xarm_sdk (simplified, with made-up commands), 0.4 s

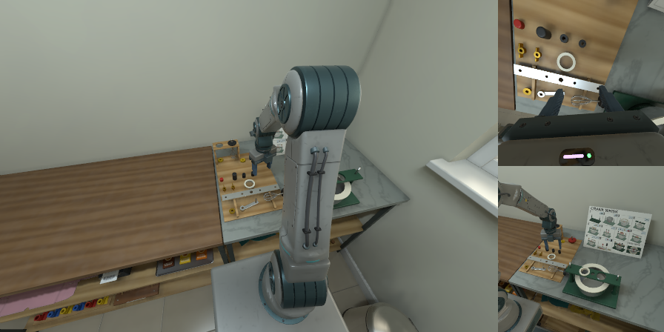R 490 -55 143, -1 -1 -100, 33 -95 0, 69. Base. Head -14 46. Camera 2 130 696, 68 -17 -72, -25 -97 0
arm.set_servo_cartesian([490.0, -54.9, 142.7, 179.8, 0.7, 19.1])
arm.set_gripper_position(530)
base.move(0.0, 0.0, 0.0)
head.move(-14.2, 45.8)

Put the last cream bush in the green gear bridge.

arm.set_servo_cartesian([515.2, -5.3, 68.5, 179.9, 0.1, 19.7])
base.move(0.1, 0.0, 0.0)
